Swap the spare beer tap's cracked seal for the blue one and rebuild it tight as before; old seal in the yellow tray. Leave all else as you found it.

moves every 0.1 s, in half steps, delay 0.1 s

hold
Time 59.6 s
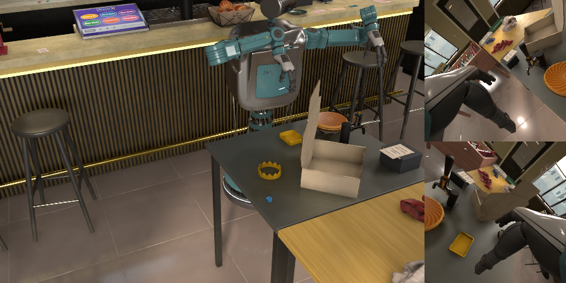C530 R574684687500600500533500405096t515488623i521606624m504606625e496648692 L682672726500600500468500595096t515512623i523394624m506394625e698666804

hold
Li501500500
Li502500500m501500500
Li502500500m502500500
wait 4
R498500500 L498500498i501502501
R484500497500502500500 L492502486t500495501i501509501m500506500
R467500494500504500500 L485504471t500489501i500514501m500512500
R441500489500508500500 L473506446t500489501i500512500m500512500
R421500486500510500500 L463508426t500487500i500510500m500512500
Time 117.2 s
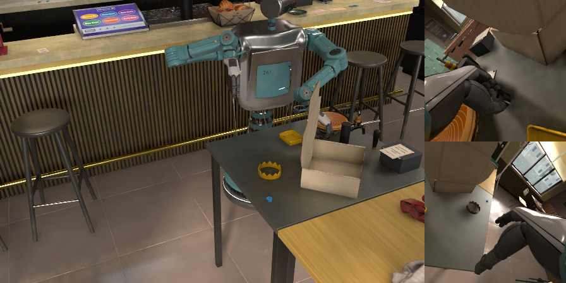C530 R515684676500600500507500400096t515488623i521606624m504606625e447659721 L614744670500600500410500544027t515474624i524432625m507433625e640671730

L500500500
hold
hold
hold
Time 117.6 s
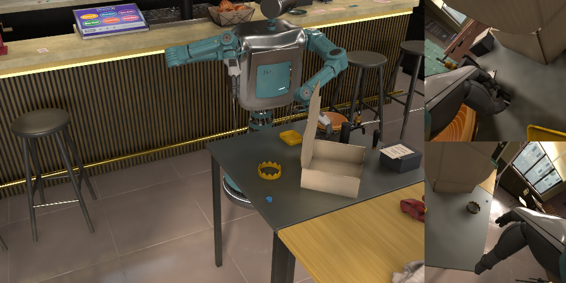C530 R515684676500600500507500400096t515488623i521606624m504606625e447659721 L614744670500600500410500544027t515474624i523432625m507433625e640672730

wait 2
Lt502482495i499510497m500507497
L500500500500498500500t501495499i500503499m500502499
Lt500501500i500499500m500499500
L500500500500500500500t500501500i499499500m500499500
Lt500501500i499498500m500498500
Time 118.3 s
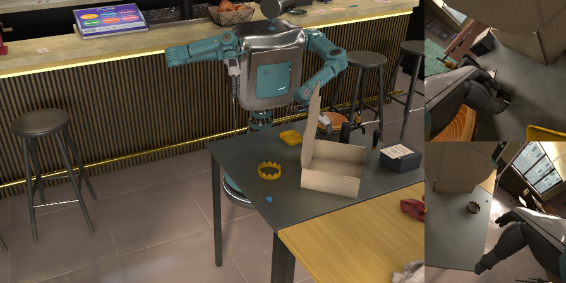C530 R515684676500600500507500400096t515488623i521606624m504606625e447659721 L614744670500600500410500543030t515476624i524431625m507432625e640672730

L502498500t500502500i500498500m500498500
L500484500500498500500t500505500i500495500m500494500
L500464500m500495500
L500436500500496500500t500503500i500498500
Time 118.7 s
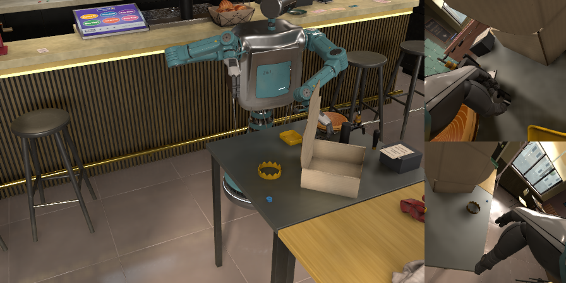C530 R515684676500600500507500400096t515488623i521606624m504606625e447659721 L614742670500600500410500543038t515479624i523426625m507428625e641670730

L504412503500494500500
L507396505500494500500e515436507
L512390510502492500500
L522392522502492500500
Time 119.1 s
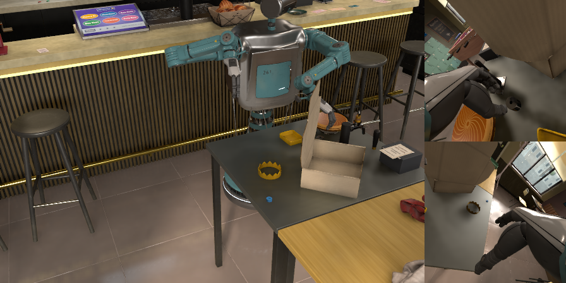C530 R515684676500600500507500400096t515488623i521606624m504606625e447659721 L615726670500600499408500540041t515481624i523425625m507425625e643662731

L538402535500492500500
L560434551500492500500e567452536
L579464559500492500500e573450546
L595488539502490500500e571466547
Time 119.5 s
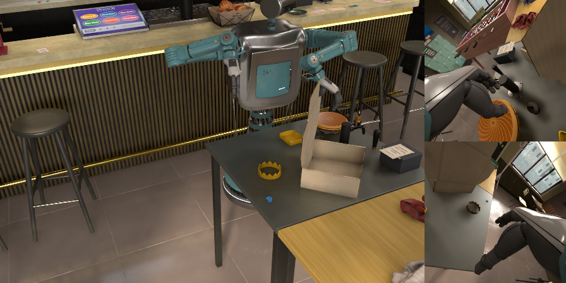C530 R515684676500600500507500400096t515488623i521606624m504606625e447659721 L622706678500600499406500535041t515481624i523425625m507425625e652650736

L602498508502490500500
L599502467502490500500
L590504439500490500500
L572518438500492498500
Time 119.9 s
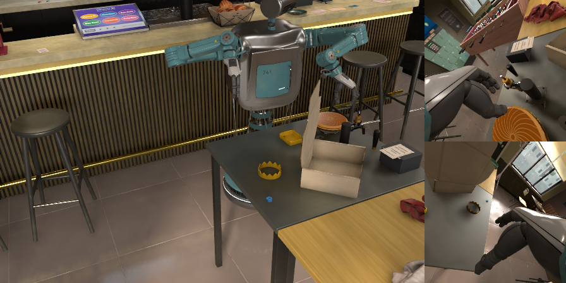C530 R515684676500600500507500400096t515488623i521606624m504606625e447659721 L645705678499600500404499527041t515481624i523425625m507425625e664648743

L552532450500494498500
L528540470
L508536487e493512493
L500522498e498506498
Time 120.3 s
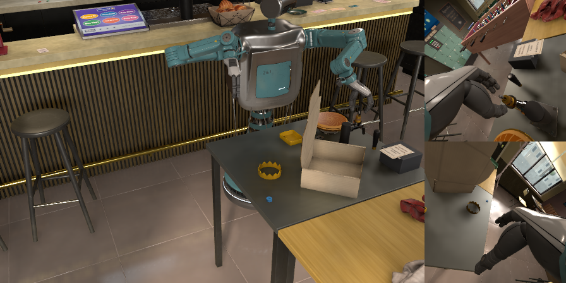C530 R515684676500600500507500400096t515488623i521606624m504606625e447659721 L654710670500600501403499524041t515481624i523425625m507425625e663652741

Le500502500
hold
hold
hold
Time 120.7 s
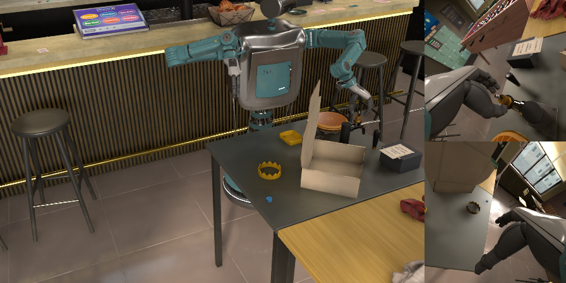C530 R515684676500600500507500400096t515488623i521606624m504606625e447659721 L654713670500600500403500524041t515481624i523425625m507425625e662653740

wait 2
L500514500t500495500i500505500m500505500
L500526500
L500532500t500499500i501500500m500501500
L498528500t501493499i500503499m500503499
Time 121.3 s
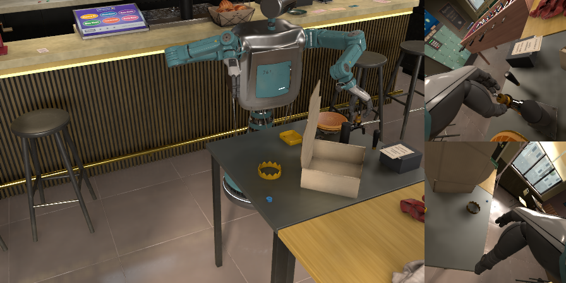C530 R515684676500600500507500400096t515488623i521606624m504606625e447659721 L654716670500600500403500524034t515478624i524429625m507429625e662654740

L498518500t500499500i500501500m500501500
Lt501492499i499505500m500504499
Lt501485496i499508499m499508498
Lt500502500i501500500m500500501
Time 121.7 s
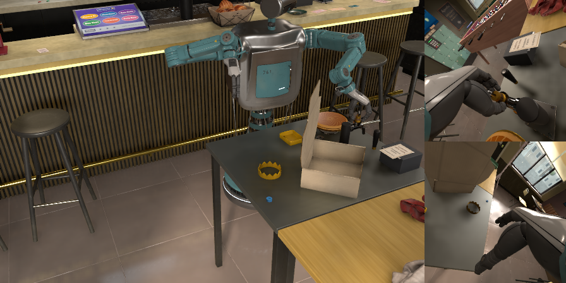C530 R515684676500600500507500400096t515488623i521606624m504606625e447659721 L654720670500600500403500524028t515474624i524431625m507431625e662657740

Li501497500m500497501
Lt499507502i501502501m500502501
Li500507500
Li500507500
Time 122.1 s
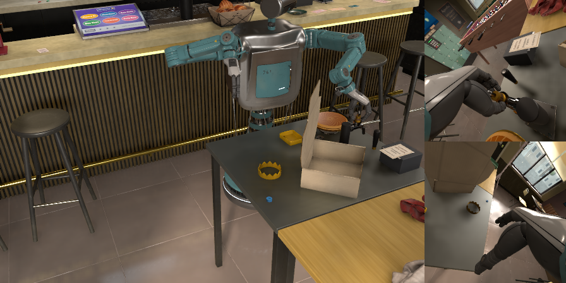C530 R515684676500600500507500400096t515488623i521606624m504606625e447659721 L654720670500600500403500524028t515474624i524432625m506432625e662657740

Li500506500m500505500
Li499500500m500505500
Lt500497500i499501500m500500499
Lt501492498i499503498m500502498
Lt501490498i499505499m500503498
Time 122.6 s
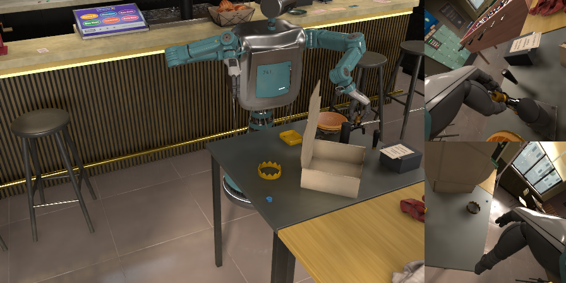C530 R515684676500600500507500400096t515488623i521606624m504606625e447659721 L654719670500600500403500524022t515475625i524438626m506438626e662656740

hold
Li499505499m500504499
Lt500494499
L500500500t500493498i499506498m500505498
L500496500t500492498
L500492500t500491497i499506498m500506498
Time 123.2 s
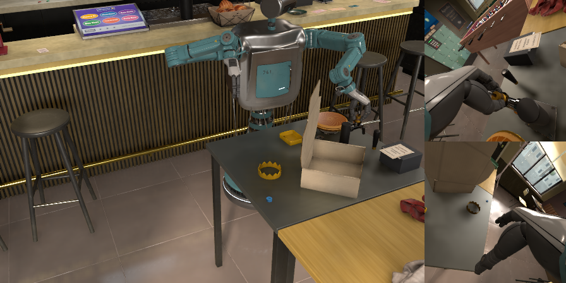C530 R515684676500600500507500400096t515488623i521606624m504606625e447659721 L654719669500600500403500524015t516469624i523440625m507438625e662656740

L500484500t500489497i499508498m499507498
L498474502t501488497m499508498
L498470502t501487496i499508497m499508496
L500470500t501485496i499509497m500509496
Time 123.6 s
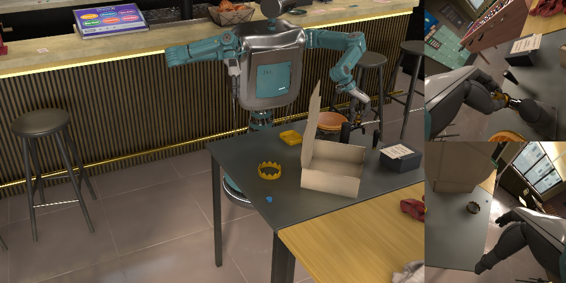C530 R515684676500600500507500400096t515488623i521606624m504606625e447659721 L654716670500600500403500524014t516468624i524441626m506439626e662655740

L500472500t501485495i498510496m500510495
Lt501483495i498510497m500510496
Lt501482494i498510497m499511496
Lt501481493i498511496m499511495
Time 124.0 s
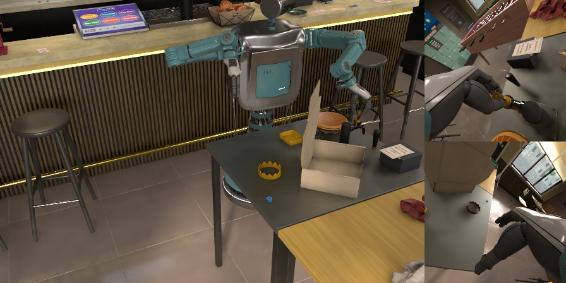C530 R515684676500600500507500400096t515488623i521606624m504606625e447659721 L654713669500600500403500524013t516468624i524442625m507439625e662653740

Lt502480493
Lt502479492m500512494
hold
L500494502t502477491i497512495m499513494
